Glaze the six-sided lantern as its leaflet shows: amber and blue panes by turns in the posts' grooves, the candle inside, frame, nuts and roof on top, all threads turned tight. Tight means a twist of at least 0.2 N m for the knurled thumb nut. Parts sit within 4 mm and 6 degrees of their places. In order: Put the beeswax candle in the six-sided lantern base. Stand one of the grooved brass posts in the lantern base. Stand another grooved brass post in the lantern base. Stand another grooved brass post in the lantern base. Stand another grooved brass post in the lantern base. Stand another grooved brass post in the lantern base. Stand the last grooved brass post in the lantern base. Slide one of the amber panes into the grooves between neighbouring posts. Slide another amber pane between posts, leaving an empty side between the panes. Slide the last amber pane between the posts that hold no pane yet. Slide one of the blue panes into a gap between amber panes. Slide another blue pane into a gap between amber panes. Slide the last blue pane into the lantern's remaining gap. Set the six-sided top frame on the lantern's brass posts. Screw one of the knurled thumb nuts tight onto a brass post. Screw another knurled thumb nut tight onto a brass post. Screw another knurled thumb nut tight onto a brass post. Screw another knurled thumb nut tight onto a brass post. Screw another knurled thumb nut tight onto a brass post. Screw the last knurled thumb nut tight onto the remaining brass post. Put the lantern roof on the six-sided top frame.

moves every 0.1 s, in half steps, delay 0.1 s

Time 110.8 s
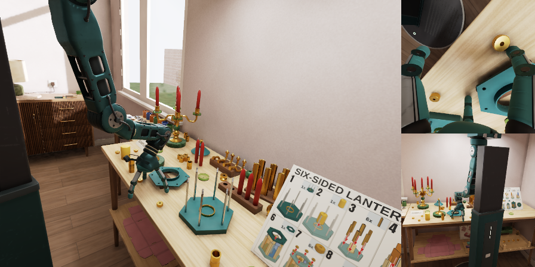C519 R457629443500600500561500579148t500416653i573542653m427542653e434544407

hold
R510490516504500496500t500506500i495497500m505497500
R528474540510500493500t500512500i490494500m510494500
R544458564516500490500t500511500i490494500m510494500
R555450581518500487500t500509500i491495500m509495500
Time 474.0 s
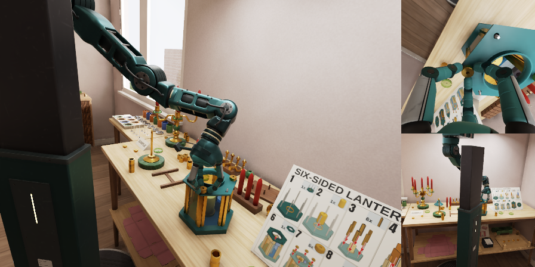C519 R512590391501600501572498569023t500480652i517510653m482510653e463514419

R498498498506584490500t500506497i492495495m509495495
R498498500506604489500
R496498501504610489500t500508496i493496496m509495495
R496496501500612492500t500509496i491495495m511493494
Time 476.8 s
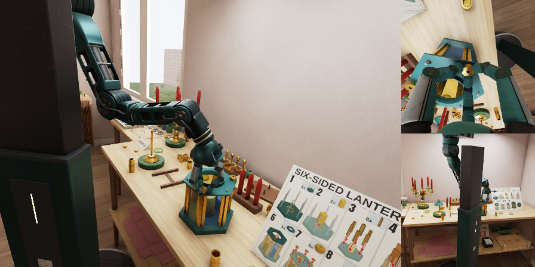C519 R512590391500600501402500518018t500481651i516509652m487508651e435537421

R502496498500470500500t500499500
R500494498500446500500t500498499i501501499m499501499
R500496498500434500500t500498499i502501499m499501499
R500500500500428500500t500498500
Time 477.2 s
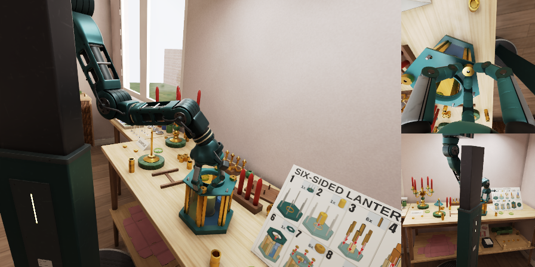C519 R512589391500600500400500491023t500479651i518510652m484509651e436536418

R500506500500428500500t500499500
R500508500500432500500
R500506500500458500500t500501500
R500502500502484500500
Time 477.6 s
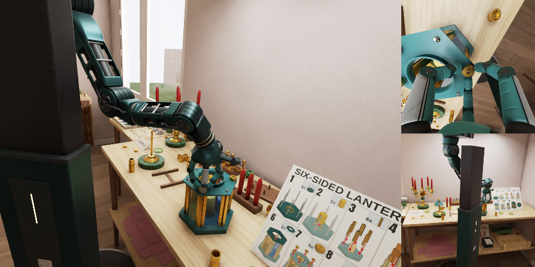C519 R513590391500600500417500445026t500478651i519511651m483510651e440532413

hold
hold
R500500500500502500500t500500501i500500501m497502502
R500500500498504500500t500505501i495497501
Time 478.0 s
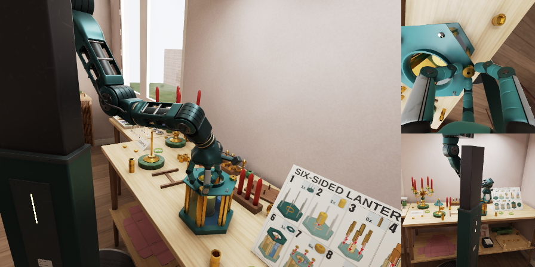C519 R512590391500600501418501442025t500479651i519511651m483510651e440532413

Rt500510501i492495501
R500500500500510500500t500505500i495497500m501500500
R498500500500544502500t500507495i489494493m513492494
R496502499500582502500t500516489i478487484m524486486
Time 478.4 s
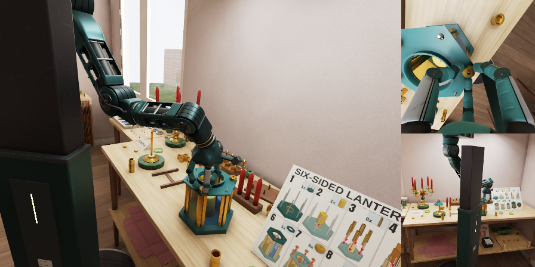C519 R513590391500600500414500449022t500483653i517510654m481511652e439533414

R496500501500602500500t500523485i471483477m529483480
R498498502500602498500i474485480m527484481
R500498502500566498500i474485481
Rt500521488
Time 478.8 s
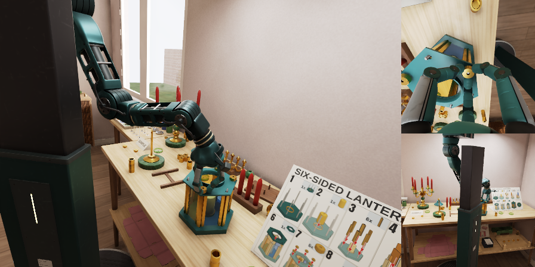C519 R513590390500600501401500514018t500484651i515509651m485509651e435537420

Ri473484480
hold
Rt500516491i479487486m521488487
Rt500506497i492495496m508496496
R497496503500496500500t500499500i500500501m499500500
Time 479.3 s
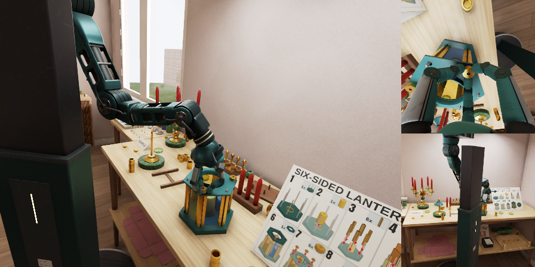C519 R513590390500600500402500518018t500484651i516509651m484509651e435537420

R498494500500472500500t500499500i501500500
R498492500500446500500t500499499i501500499m498501500
R500494500500434500500t500499499i501501499m498501500
R500498500500430500500t500498499i502501499m497502500
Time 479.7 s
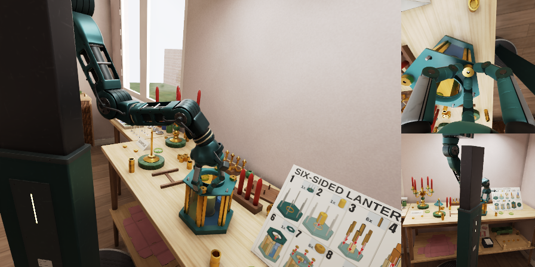C519 R512589391500600500400500491023t500480651i518510652m483510651e436535418

R500502500500428500500m498501500
R500506500500432500500t500499500
R502504500502456500500t500498501i502501501m499501501
Rt500497502i502501501m498501501
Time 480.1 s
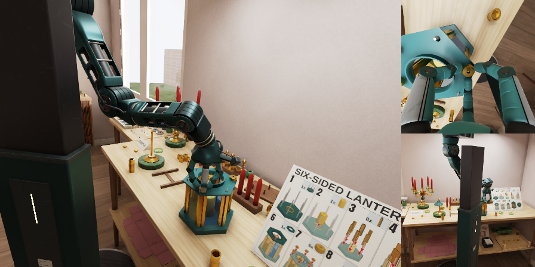C519 R512590391500600500417500445027t500479650i519511651m481511651e440532413

Ri502501501m498501501
Rt500498501m498501501
Rt500502501i499499501m501499501
R500500498500502500500t500508500i494496500m507496500
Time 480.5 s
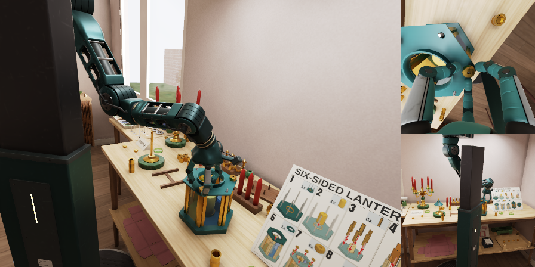C519 R513590391500600500418500443032t500476652i521512652m479512652e441531413

Rt500512500i490494500m511494500
R500500500500504500500t500504500i494497500m505497500
R498500500500510500500t500507496i492495495m509495494
R498502500498544500500t500516490i480489486m521488485
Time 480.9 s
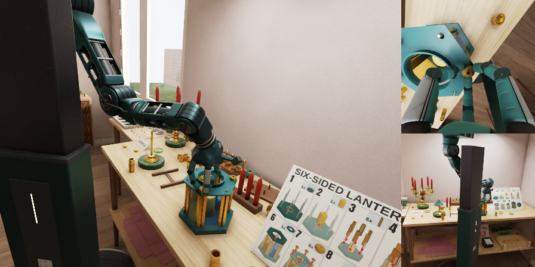C519 R513590391500600500417500445021t500482654i517510654m484509654e440532413

R498502500498582500500t500518489i478487484m522487484
R498498500500602498500t500518490m521488486
R500498498500600498500t500521488i476486484m522487485
R502498502500566498500t500524486i475485483m525485482
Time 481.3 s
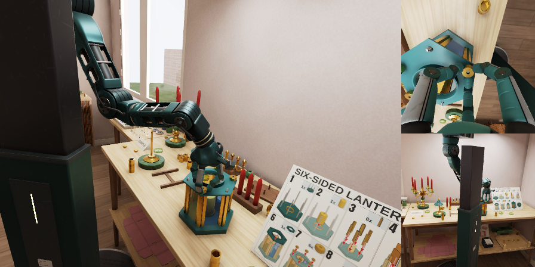C519 R512590391500600500400500499018t500481652i515508651m485508651e435537419

Rt500525486i474484482m527484481
Ri473484481m526484481
Rm525485482
Rt500519490i479487486m519488487
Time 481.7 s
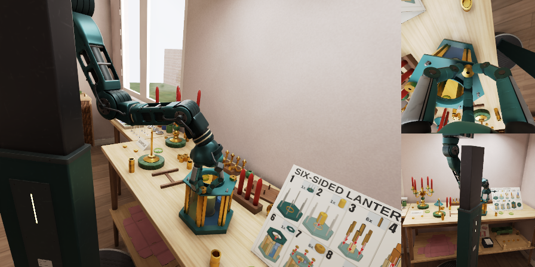C519 R512590391500600500402500518018t500482652i515509651m486508651e434537421

Rt500507497i492495496m507496496
R502498498500502500500t500499500i501500500m499500500
Rt500499500
Rt500498500i501501500m499500500
Rt500498500i501501500m499500500
Rt500495500i504502500m496502500
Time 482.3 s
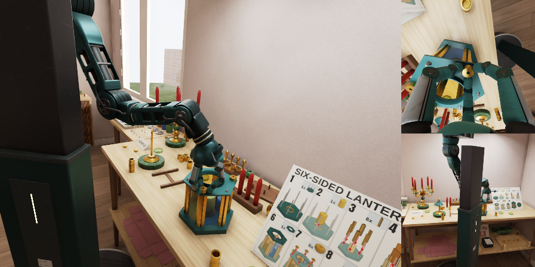C519 R512590391500600500402500519024t500479652i518510652m483510652e435537421

Rt500495500i505503500m494503500
Rm494503500
Ri502501501m497502501
Rt500499500
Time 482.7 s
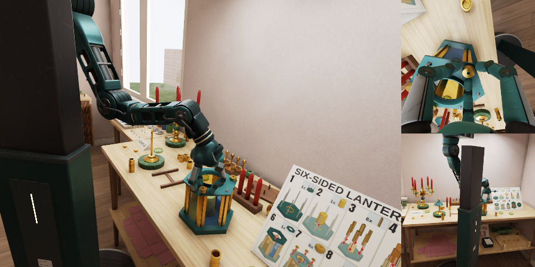C519 R513590391500600500402500519035t500474652i522513653m477513652e435537421

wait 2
R498476500
R498458500
R500466500
hold
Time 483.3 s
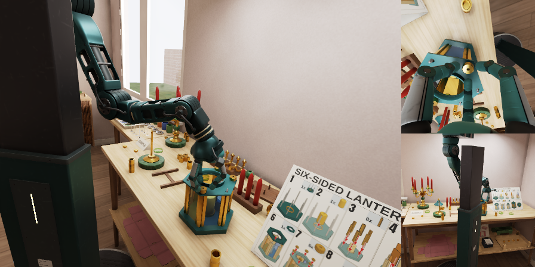C519 R512585391500600500402501519035t500474652i522513653m478513652e435537420

hold
hold
B500500498
B501500490
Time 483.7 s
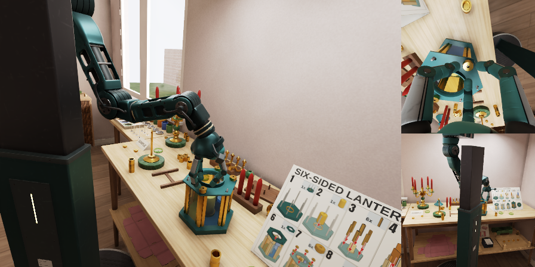C519 R512584391500600500402500519035t500474652i522513653m478513652e435537420

Ri501500500 B503500479
B504500468
R500500500 B505500458
R499500498 B506500448
